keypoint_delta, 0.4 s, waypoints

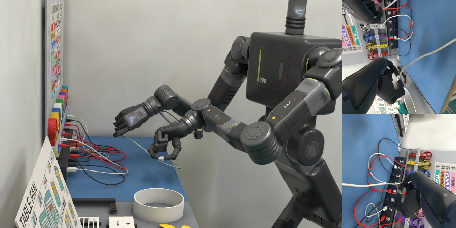R -164 493 1708, -70 65 31, -40 1 -92, 1, tips 18 36 106, 18 60 108, 7 46 62, -10 44 56, -22 41 51. L 0 508 1504, -16 65 -75, 98 0 -21, 5, tips 18 -34 106, 18 -62 108, 7 -46 62, -10 -44 56, -22 -43 50. Base. Camera 601, 1 23 97, 100 -6 0

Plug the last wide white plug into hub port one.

R468492429479500444492499450t503522485i505479486m500500500r500500500l500500500 L497497482483499502493499503t501491495i502510494m500500500r500500500l500500500 B500500500
